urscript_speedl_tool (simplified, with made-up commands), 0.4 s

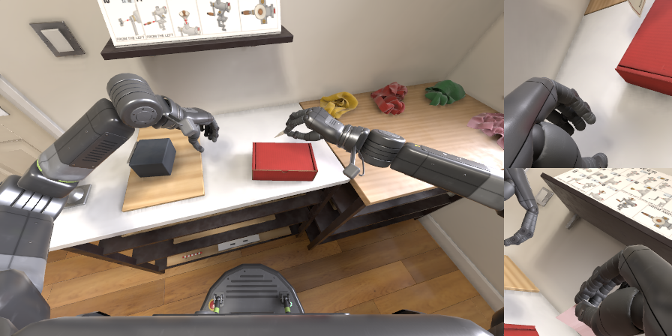R 111 348 390, -60 67 44, -55 -75 38, 0, tips 16 43 123, 21 54 125, 5 54 123, -12 53 121, -28 53 109. L -133 371 368, 2 100 4, -55 4 -83, 35, tips 15 -22 124, 21 -72 125, 4 -72 125, -12 -73 122, -27 -75 110. Base. Camera 536, 0 80 60, 100 0 0

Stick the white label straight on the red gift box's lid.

right: speedl(in_tool([0.024, -0.046, -0.019, -0.01, 0.53, -0.48]), a=5)
right: rq_move(255)
right: set_thumb([0.000, 0.000, 0.000])
right: set_index([0.000, 0.000, 0.000])
right: set_middle([0.000, 0.000, 0.000])
right: set_ring([-0.001, -0.003, -0.002])
right: set_little([0.000, 0.000, 0.000])
left: speedl(in_tool([0.050, -0.076, 0.016, -0.04, 0.00, 0.00]), a=5)
left: rq_move(161)
left: set_thumb([0.000, 0.000, 0.000])
left: set_index([0.000, 0.000, 0.000])
left: set_middle([0.000, 0.000, 0.000])
left: set_ring([0.000, 0.000, 0.000])
left: set_little([0.000, 0.000, 0.000])
set_base([0.000, 0.000, 0.000])
